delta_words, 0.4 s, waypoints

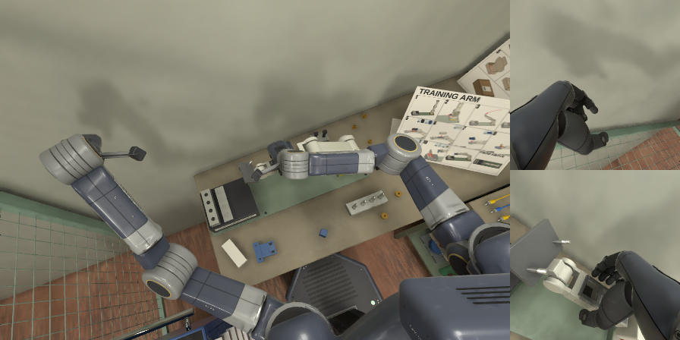R -23 796 367, 0 100 0, -34 0 94, 58, tips 15 10 124, 21 83 125, 4 83 125, -13 84 122, -28 86 109. L -472 521 259, -47 87 -17, 33 0 -94, 21, tips 15 -21 125, 15 -72 126, 6 -44 75, -10 -40 66, -21 -39 60. Base. Camera 1065, -12 91 40, 99 13 0

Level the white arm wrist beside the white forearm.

R left 17 up 67 near 7 tipleft 1 close 1t500500500m500500500r500500500l500500500 L right 0 tipaway 0 open 1t500501500i500500500m500500500l500500499 B500501500
